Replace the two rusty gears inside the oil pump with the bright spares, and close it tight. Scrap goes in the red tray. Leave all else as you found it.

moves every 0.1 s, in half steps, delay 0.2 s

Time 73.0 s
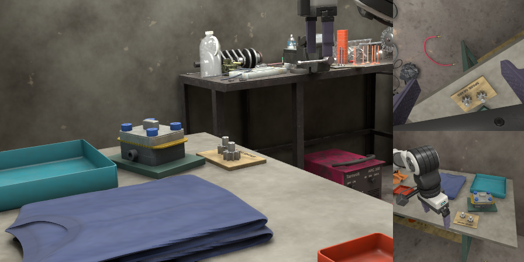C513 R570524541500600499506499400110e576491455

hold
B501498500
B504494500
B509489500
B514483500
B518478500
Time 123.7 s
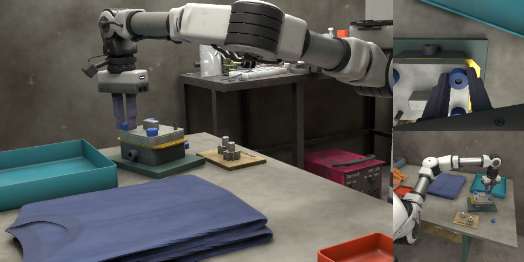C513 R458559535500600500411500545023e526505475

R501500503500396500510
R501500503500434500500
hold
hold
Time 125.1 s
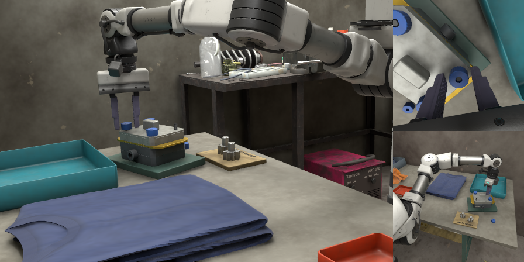C513 R458559535500600500401500489033e527501476

R500500500499610502500
R500500500500610500500
R500500500500612500500
R500500500499612502500
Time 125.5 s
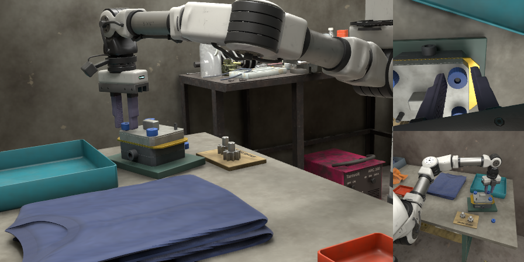C513 R458559535500600500424500565033e526505475

R500500500499610502500
R501500498498610499500
R500502500500610500500
R500502500500612500500
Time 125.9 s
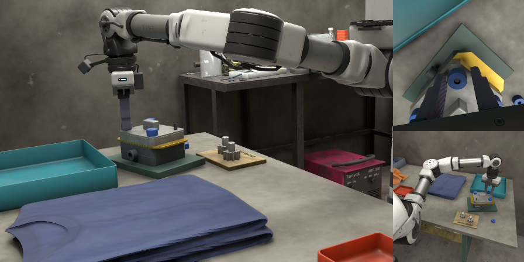C513 R458559535500600500497500600033e525509474

R500500500499612502500
R500498500499610502500
R500500500500610500500e496520500
R500500500500610500500
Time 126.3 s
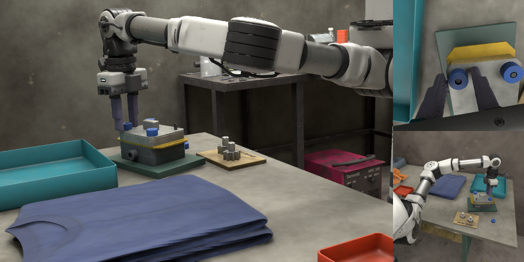C513 R458559535500600500571500570033e524513474

R500500500499610502500
R500500500499612502500
R500500500498612499500
R500500500498610499500
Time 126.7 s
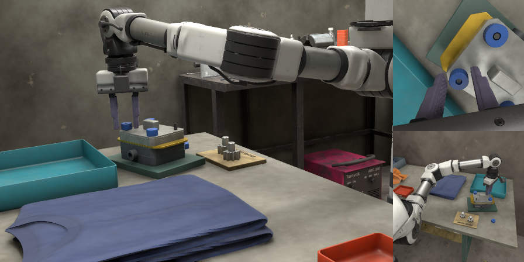C513 R458559535500600500600500496033e523516474

R500500500500602500500
R500500500500566500500
hold
hold
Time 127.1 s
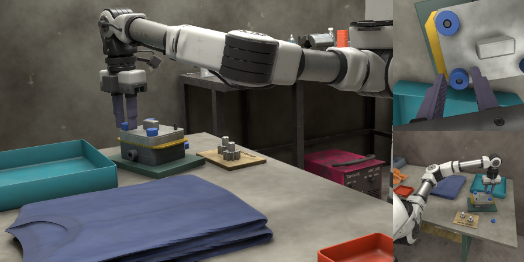C513 R458559535500600500566500425033e523518474

R500500500500500500467
hold
hold
hold
hold
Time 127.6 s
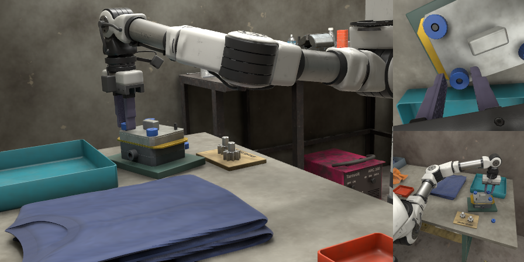C513 R458559535500600500558500418033e523518474

hold
R500500500502492501500
R499500502502454501500
R499500502500412500500
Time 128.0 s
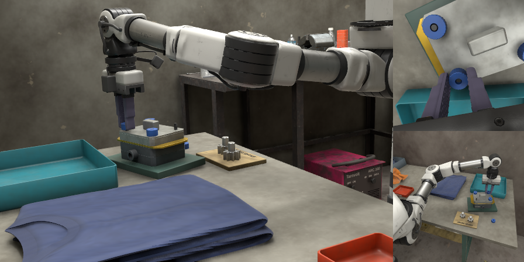C513 R459559535501600500558500419024e523518474

R499500502500394500500
R499500502500390500500
R500500500500388500500e500498500
R500498500502388501500
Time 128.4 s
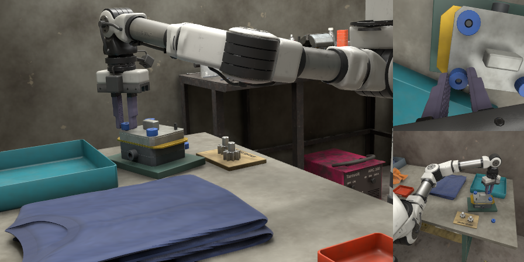C513 R459559535500600500595500468024e523516474

R500498500502390501500
R499498502501390498500
R499498502501390498500
R499498502502388501500
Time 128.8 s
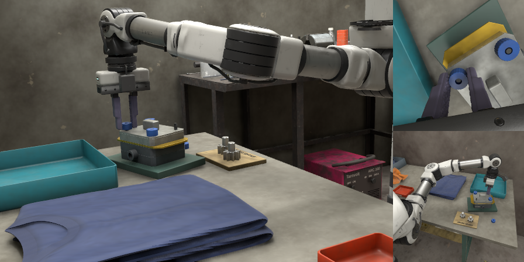C513 R458559535500600500588500548024e524515474

R500498500502388501500
R500498500502390501500
R501498503500390500500
R501496503503388499500
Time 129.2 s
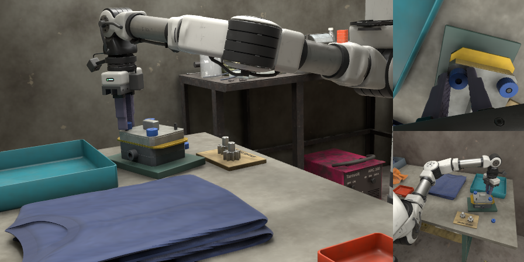C513 R458559535500600500524500597024e524512474

R501496503503388499500
R501496503500390500500
R501496503502390501500
R501496503503390499500
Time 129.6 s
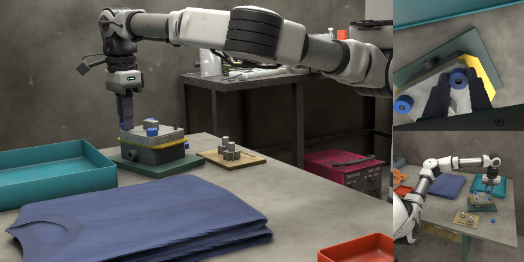C513 R458559535500600499445500583024e525508475

R501496503503390499500
R501496503502390501500
R501496503500388500500
R500496504503396499500
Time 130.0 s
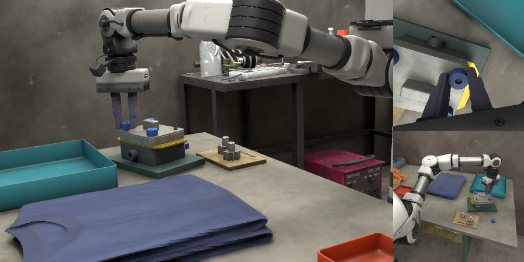C513 R458559535500600500401500516024e526503475

R501496503502434501500
hold
hold
hold
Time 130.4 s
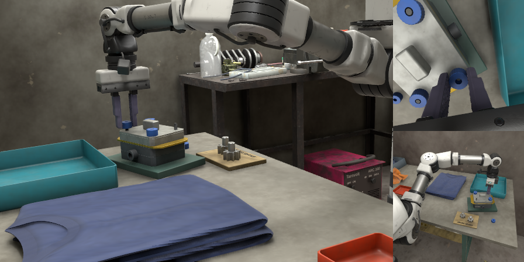C513 R458558535500600500410499457024e528498477

R499492502
R499482502
R501474503
R501470506500508500500
R511466516500536500500
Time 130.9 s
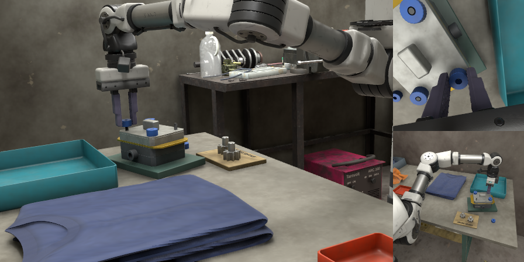C513 R458557535500600500410500457024e528498477

R521464537500568500500
R529474551500586500500e488508511
R534488559500590500500e484516514
R535498560500588500500
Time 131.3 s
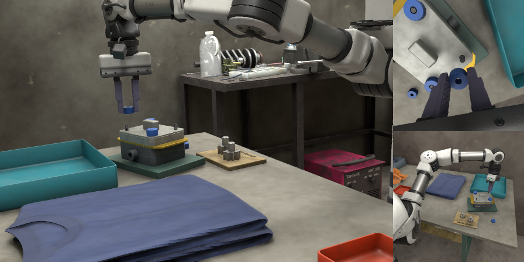C513 R461549539500600500402500482024e528496479

R536498563500588500500
R536498563500590500500
R536500563500590500500
R535502560500588500500
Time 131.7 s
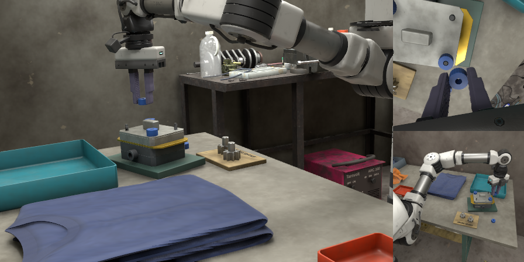C513 R468548552500600500412500547024e525499482

R535502560500588500500
R534506562500588500500
R532514561500590500500
R531530553500590500500
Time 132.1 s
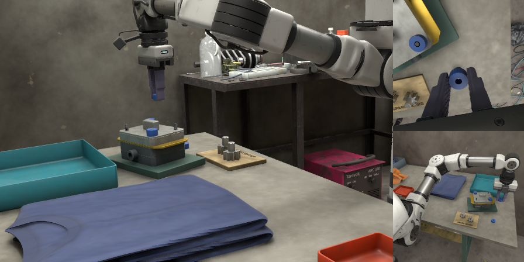C513 R476548565500600500460500592024e521501488

R525546542502588501500
R517558530502588501500
R508566517500588500500e483556504
R505570508499588502500
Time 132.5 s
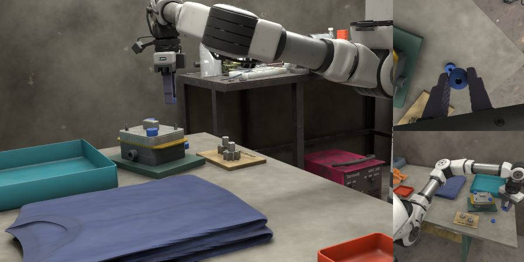C513 R483554577500600500525500597024e516507494

R501570503499590502500
R500568500500586500500
R500566500500578500500
R500554500502548501500
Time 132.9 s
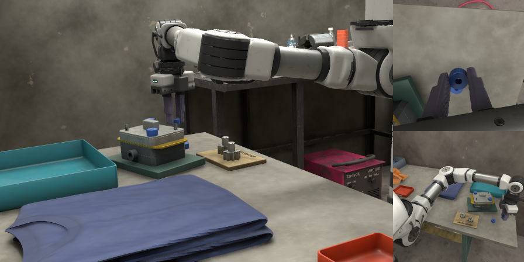C513 R484569579500600500580500561024e513518494

R498538499500518500512
R500518500
R500506500
hold
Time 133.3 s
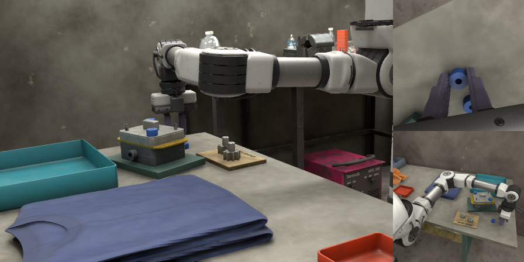C513 R484580579500600500596500527024e513525493

hold
hold
hold
hold
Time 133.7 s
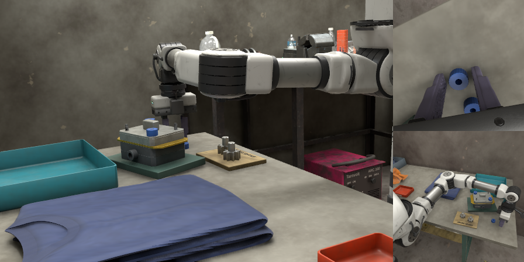C513 R484581579500600500596500527036e513526494

R500484500
R500464500500506500500
R500438500500534500500
R501418498500564500500
R499406490499580502500
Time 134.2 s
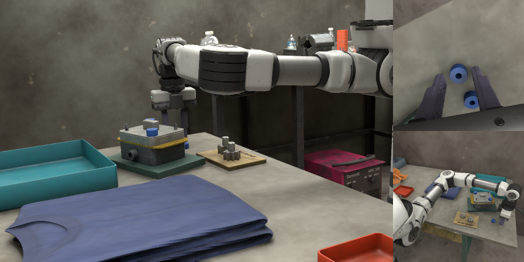C513 R484576579500600500597500522036e513524494

R496408476499586502500e513456487
R492426450500588500500e521458466
R489448424500588500500e530468445
R487472409500588500500e537472434
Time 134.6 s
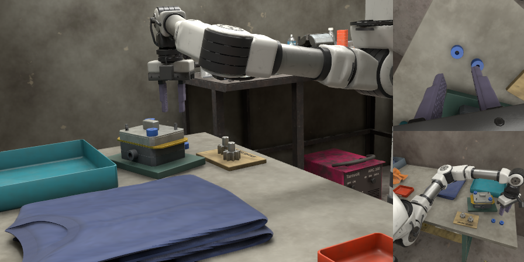C513 R483557576500600500593500464036e514515493

R487492402499588502500e538492429
R486500399499588502500e539502430
R485502400498588499500e541500436
R485500400498588499500e543500440
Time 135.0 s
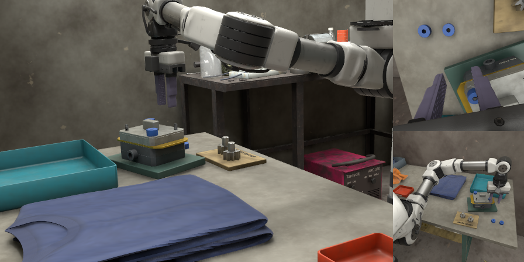C513 R480552556499600500552501415036e522510479

R485500400497588501500e548490443
R485502400499586502500e545498448
R486500406499582502500
R489502420497570501500
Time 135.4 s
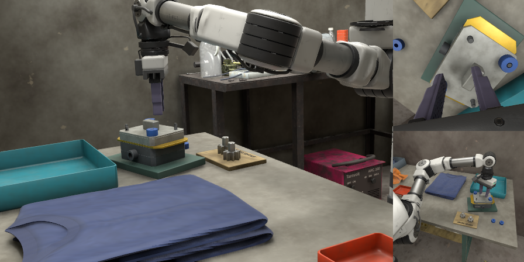C513 R477552534500600500490500401036e531510466

R493502441498552499500
R494500468498528499500
R496500491500510500500
R500500500
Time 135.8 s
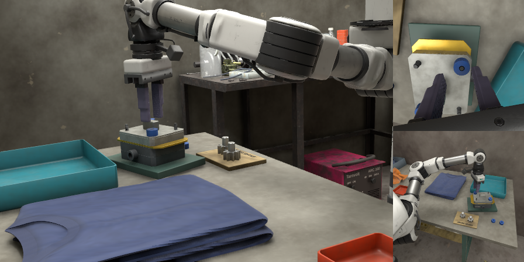C513 R475552519500600500447500415036e537513458

hold
hold
hold
R499516502
R499532502
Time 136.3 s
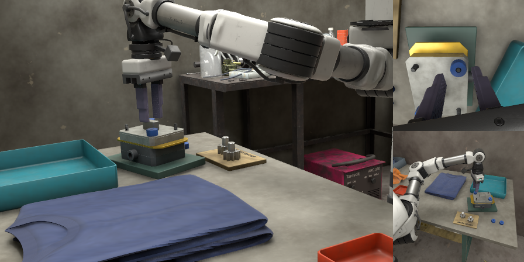C513 R475552518500600500445500416036e538514457

R500538500
R501534498
R500520500
hold
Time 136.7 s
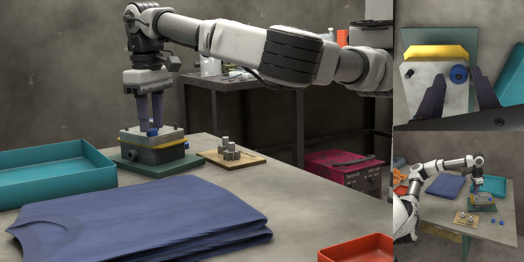C513 R475558519500600500445500416036e538516456

hold
R500500500500500500464
hold
hold
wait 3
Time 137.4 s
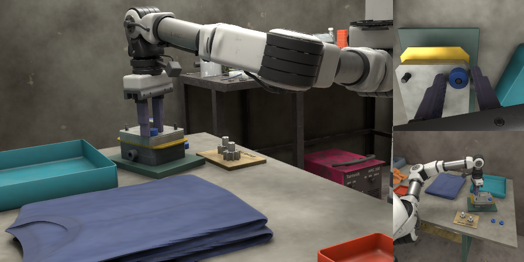C513 R474560519500600500445500416036e538518456

R500500500500492500500
R500500500500454500500
R500500500500414500500
R500500500500394500500
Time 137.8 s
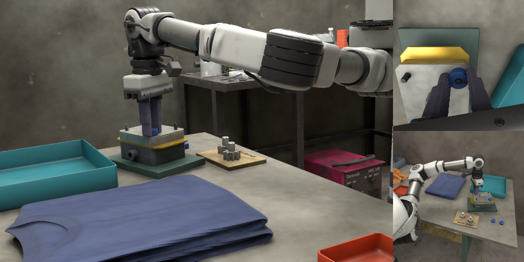C513 R474560519500600500447500415023e538517456

R500500500500392500500
R500500500500390500500
R500500500503390499500
R500500500503390499500
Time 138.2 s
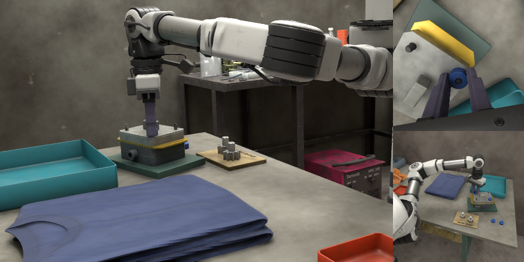C513 R474560519500600500515500401023e539514456

R500500500502390501500
R499500502502390501500
R501500503503390499500
R499500502502392501500
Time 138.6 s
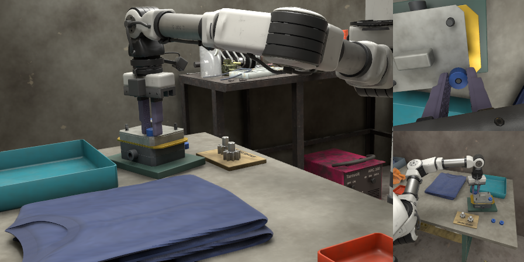C513 R474560518500600500583500444023e540509457

R499500502502392501500
R499500502502390501500e505484503
R499500502502390501500e502496501
R499500502502390501500
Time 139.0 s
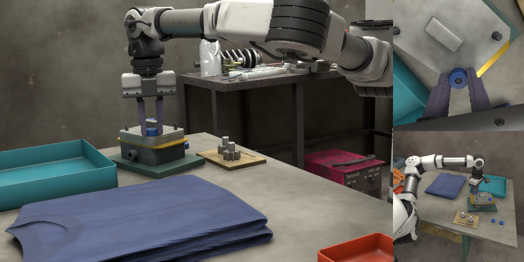C513 R475560518500600500598500521023e541503458

R499500502502390501500e499506497
R499500502502392501500
R499500502502392501500e501500498
R499500502502390501500e499508497
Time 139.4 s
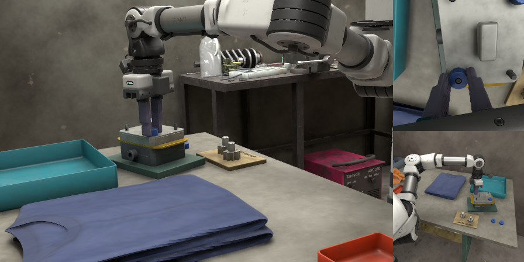C513 R475560518500600499551501586023e542502458

R499500502503390499500
R499500502503390499500e501502498
R499500502502390501500e498510496
R499500502502390501500
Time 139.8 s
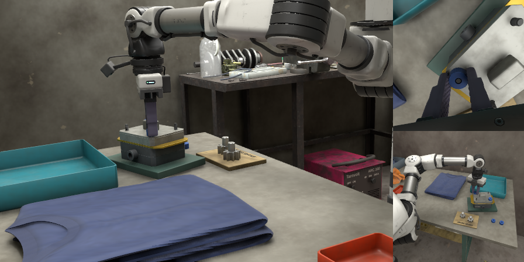C513 R475560518500600499473501596023e542502458

R499500502502390501500e503498499
R500500500502390501500e501504498
R500500500502392501500
R499500502502392501500
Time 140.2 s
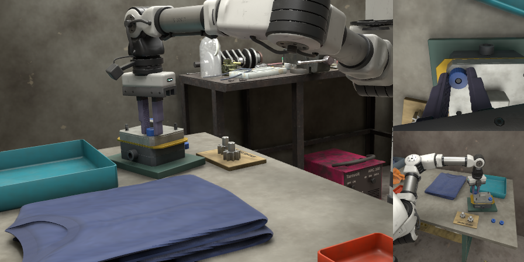C513 R475560518500600499411501546023e542502458

R499500502502398501511e506478506
R499500502502434501500
hold
hold
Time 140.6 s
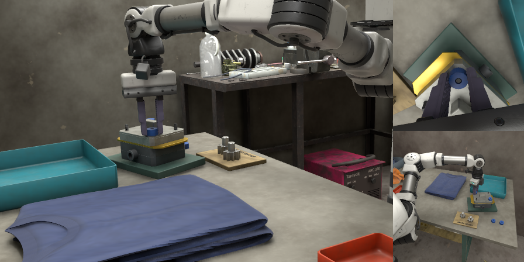C513 R474560518500600500405500470023e542499459

hold
R500500500500500500500
R501500498
hold
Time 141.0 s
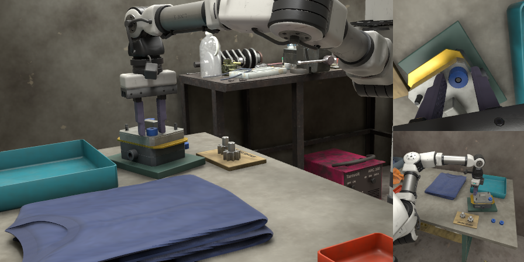C513 R474560519500600500408500460034e543498459

hold
hold
R500500500500546500500
R500500500500592500500
R500500500499610502500
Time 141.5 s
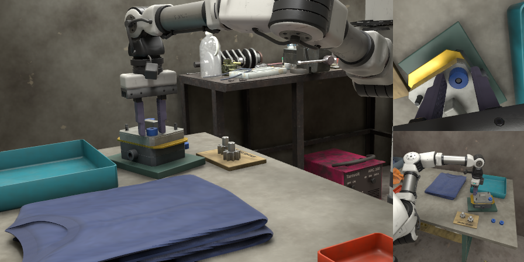C513 R475560519500600500407500463034e543498459

R500500500499610502500
R500500500499610502500
R500500500498610499500
R500500500498612499500e490532496
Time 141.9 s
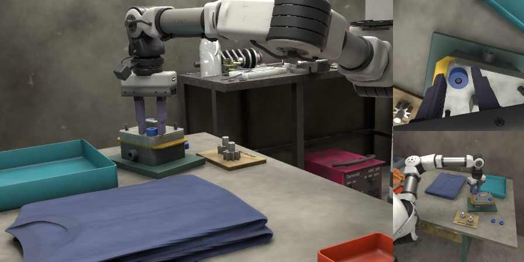C513 R475560519500600500409500542034e542504458

R500500500500612500500
R500502500499610502500
R500500500499610502500
R500500500500610500500
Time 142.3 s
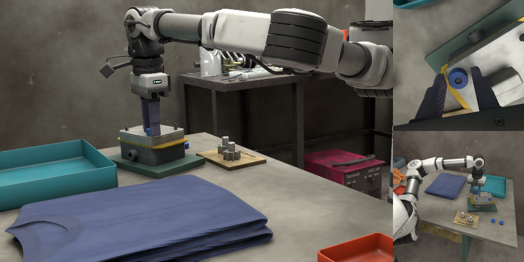C513 R474560519500600500469500595034e540510457

R500500500500610500500
R500500500499612502500
R500500500497612501500
R500500500498610499500e497504501
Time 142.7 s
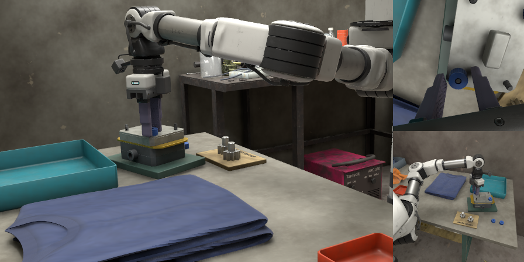C513 R475560519500600500548500587034e539514456

R500500500500610500500e503492499
R500500500500610500500
R500500500500612500500
R500500500500612500500e498510499
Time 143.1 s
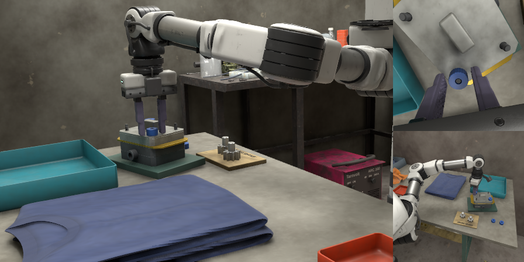C513 R475560519500600500597500524034e538515456

R500500500499610502500e502488501
R500500500499610502500
R500500500499604502500
R500500500500566500500
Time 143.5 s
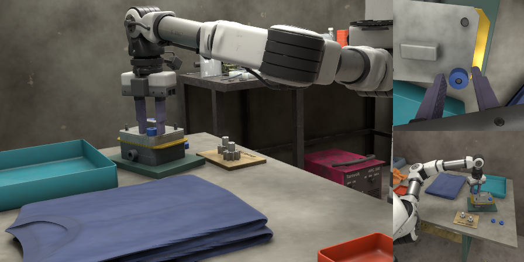C513 R474560519500600500583500445034e538516456

hold
R500500500
R500502500500500500466
hold
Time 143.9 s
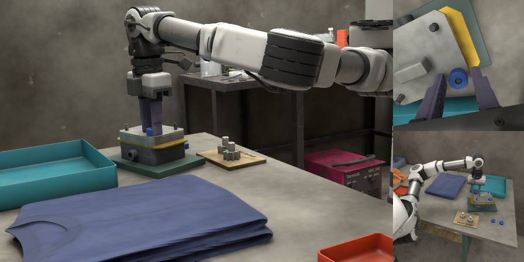C513 R475559519500600500556500417034e538517456

R500500500
hold
hold
hold
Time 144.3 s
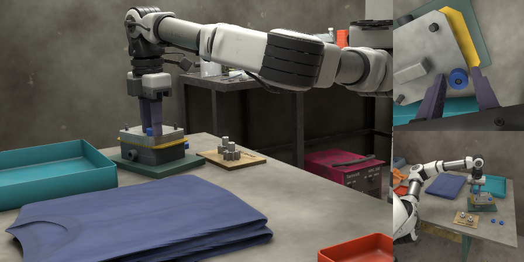C513 R475560519500600501556500417030e538518456

R500500500500492500500
R500500500500454500500
R500500500500414500500
R500500500500394500500
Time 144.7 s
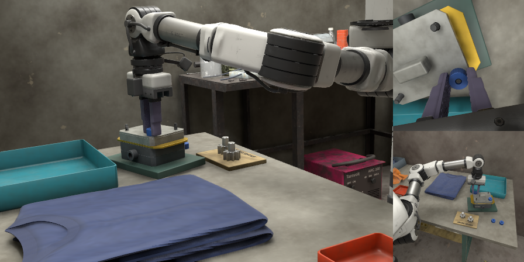C513 R475560519500600500561500421023e538517456

R500500500501390498500
R500500500501388498500
R500500500501388498500
R500500500501390498500
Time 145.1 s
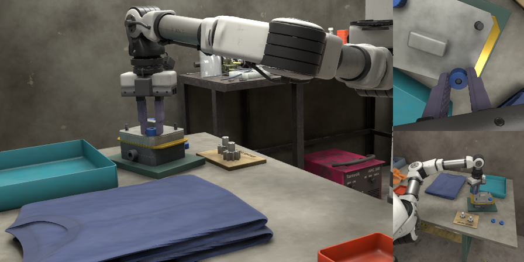C513 R475560519500600500599500486023e539513456

R500500500500390500500
R500500500500388500500
R500500500503388499500
R500500500503390499500
